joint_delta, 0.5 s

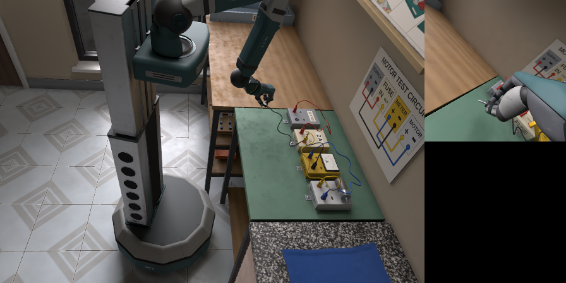R joints -33 71 127 -68 4, 403 239 894, 17 16 -97, 85 48 22, 0, tips 16 35 124, 16 57 125, 7 44 63. Torso joints 860. Base. Camera 303 -863 1762, -7 68 -73, 98 19 8

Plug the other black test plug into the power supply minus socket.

R517498473409203499t504529487i506472485m500500500 B500500500
